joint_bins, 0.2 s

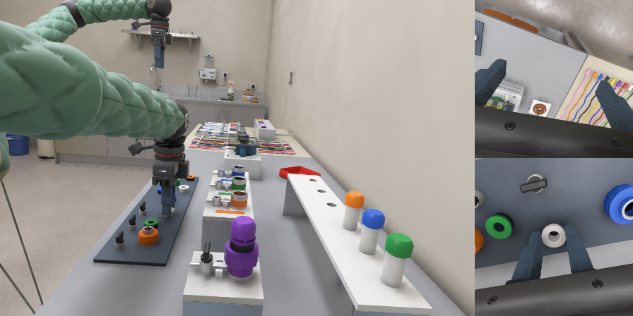R joints 98 45 -106 121 -91 78 -97, 643 -133 32, 0 0 -100, 13 99 0, 28. L joints -8 119 27 121 -57 89 -140, 557 416 369, 0 0 -100, 0 100 0, 110. Torso joints 571. Base. Camera 701 -782 335, 15 95 -26, 99 -13 7

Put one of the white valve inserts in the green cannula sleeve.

128 128 128 128 129 128 128 0 128 128 128 128 128 128 128 255 128 128 128 128
